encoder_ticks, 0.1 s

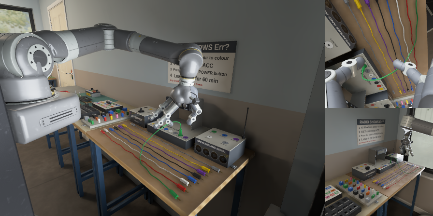R joints -7 76 -81 109 -65 -102 -15, 440 -344 1037, 8 12 -99, -60 80 5, 64, tips 0 -44 169, 30 122 159, 0 43 172, -30 125 157. Torso joints 923. Base. Camera -263 -508 1323, 90 32 -29, 34 -94 1
1965,2918,1131,3284,1309,889,1881,64,0,-44,169,30,122,159,0,43,172,-30,125,157,923,0,0,2048

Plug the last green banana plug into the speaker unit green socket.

1977,2953,1110,3346,1326,887,1720,64,0,-45,169,30,126,156,0,43,172,-30,125,157,923,0,0,2048
